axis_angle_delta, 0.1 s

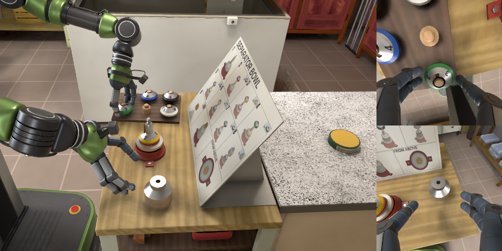R 506 -217 94, 68 0 -73, 1 -100 0, 81, tips 0 -50 145, 12 49 146, -12 49 146. L 414 125 34, 0 0 -100, -25 -97 0, 63, tips 0 41 145, 12 -39 147, -12 -40 146. Base. Camera 647 -744 651, -2 79 -61, 100 5 4

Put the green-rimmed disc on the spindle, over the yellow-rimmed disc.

right position: 0.0 0.0 0.0; gripper: 8.1; thumb: 0.0 0.0 0.0; index: 0.0 0.0 0.0; middle: 0.0 0.0 0.0
left position: -0.1 0.0 0.0; gripper: 6.3; thumb: 0.0 -0.2 0.0; index: 0.0 0.2 0.0; middle: 0.0 0.2 0.0
base: 0.0 0.0 0.0
